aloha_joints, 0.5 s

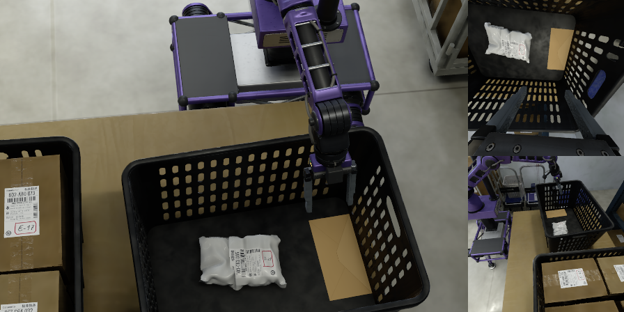R joints -76 51 28 52 -20 62 4, 25 725 334, -7 33 -94, -100 -6 5, 80. Torso joints 58. Camera 395 1400 1868, -10 -46 -88, -99 13 5
[-1.326, 0.886, 0.486, 0.907, -0.349, 1.075, 0.072, 1.00, 0.058]

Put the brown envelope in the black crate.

[-1.335, 0.852, 0.475, 0.883, -0.360, 1.098, 0.080, 1.00, 0.058]
